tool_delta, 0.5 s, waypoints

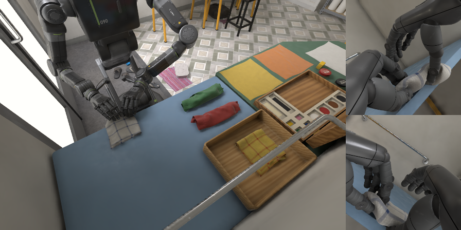R -265 618 430, 57 64 -52, 47 -77 -43, 75, tips 15 1 125, 21 92 125, 4 92 125, -13 93 121, -27 93 108. L -235 642 459, -20 64 -74, 17 77 62, 2, tips 17 -40 123, 21 -57 126, 4 -57 125, -13 -51 122, -28 -53 109. Base. Camera 663, -2 82 57, 100 2 0

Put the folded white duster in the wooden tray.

R495515493t500500500i500500500m500500500r500500500l500501500 L500500500500500500499t500489496i499508497m500504498r500501500l500500500 B500500500
